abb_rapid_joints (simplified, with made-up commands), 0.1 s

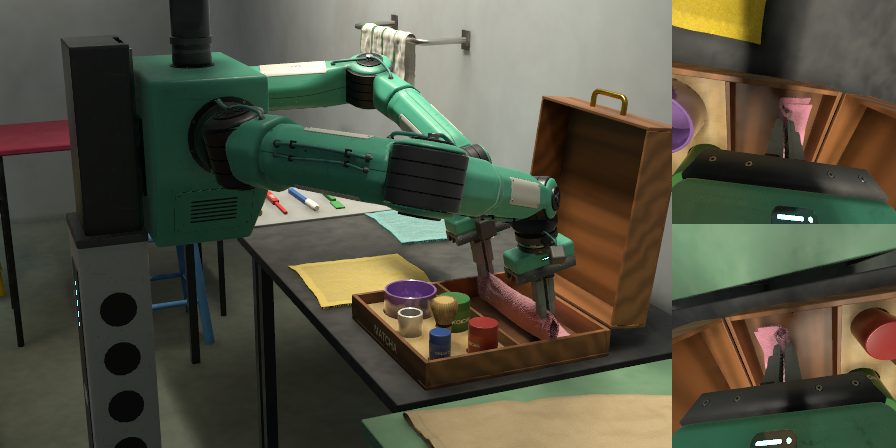R joints 103 70 -120 109 -98 62 -49, 555 -414 83, 20 3 -98, -98 1 -20, 4. L joints 94 -11 -108 77 -94 70 -1, 555 -204 84, 21 -3 -98, 98 1 21, 4. Torso joints 596. Base. Camera -321 -1751 732, 33 89 -30, 94 -35 -1
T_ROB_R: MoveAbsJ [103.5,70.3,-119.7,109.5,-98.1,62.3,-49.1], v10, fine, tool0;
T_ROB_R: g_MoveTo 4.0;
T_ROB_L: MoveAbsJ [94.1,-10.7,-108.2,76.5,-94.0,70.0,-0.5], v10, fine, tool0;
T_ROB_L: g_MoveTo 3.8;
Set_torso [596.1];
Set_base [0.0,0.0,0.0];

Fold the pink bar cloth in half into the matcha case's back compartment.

T_ROB_R: MoveAbsJ [102.6,71.2,-120.1,110.6,-99.3,61.8,-48.4], v100, fine, tool0;
T_ROB_R: g_MoveTo 1.3;
T_ROB_L: MoveAbsJ [93.3,-10.7,-108.7,77.7,-94.5,69.5,0.8], v100, fine, tool0;
T_ROB_L: g_MoveTo 1.3;
